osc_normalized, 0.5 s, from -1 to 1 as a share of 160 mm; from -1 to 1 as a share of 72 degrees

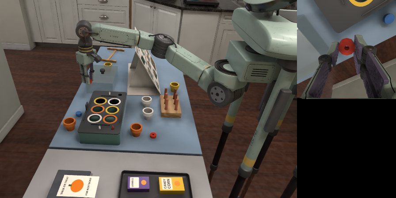R 835 -204 144, 0 0 -100, 51 86 0, 27. Base. Camera 549 799 710, -1 -83 -55, -100 -2 5

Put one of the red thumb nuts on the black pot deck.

[-0.081, -0.020, 0.088, -0.001, -0.004, 0.218, 0.65, 0.000, 0.000, 0.000]
